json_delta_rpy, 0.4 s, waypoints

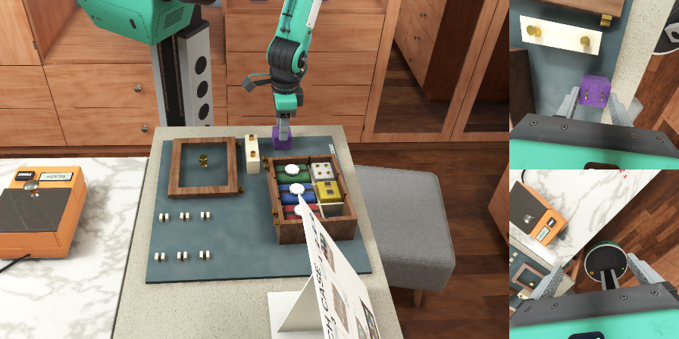R 575 59 347, 0 0 -100, 0 -100 0, 110. L 158 572 61, 0 0 -100, -81 -59 0, 50. Base. Camera 1043 1043 796, -64 -40 -66, -54 84 1

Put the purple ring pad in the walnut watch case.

{"right": {"position": {"x": -0.4, "y": -0.5, "z": 0.3}, "rotation": {"roll": 0.0, "pitch": -0.1, "yaw": 0.0}}, "left": {"position": {"x": 23.9, "y": 30.2, "z": 68.2}, "rotation": {"roll": 0.2, "pitch": 0.0, "yaw": 0.0}, "grip": 0.37}, "base": {"forward": 0.0, "left": 0.1, "turn_left": 0.0}}
